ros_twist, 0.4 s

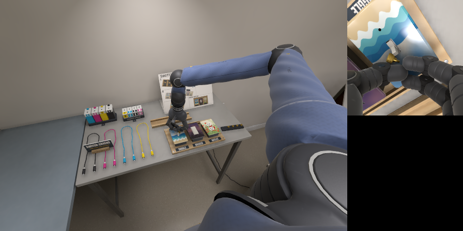R 647 -402 922, 1 0 -100, 82 57 1, 0, tips 0 -8 157, 15 6 159, -15 5 160. Base. Head -32 43. Camera 127 -53 1636, 62 -38 -69, -53 -85 0

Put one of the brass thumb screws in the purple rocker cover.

twist: {linear: {x: -0.008, y: -0.003, z: 0.000}, angular: {x: 0.01, y: 0.01, z: -1.00}}
gripper: {position: 0.000}
thumb: {thumb_x: 0.000, thumb_y: -0.014, thumb_z: 0.002}
index: {index_x: 0.000, index_y: 0.017, index_z: 0.003}
middle: {middle_x: 0.000, middle_y: 0.017, middle_z: 0.000}
cmd_vel: {linear: {x: 0.000, y: 0.000}, angular: {z: 0.000}}
head: {pan: 0.00, tilt: 0.00}
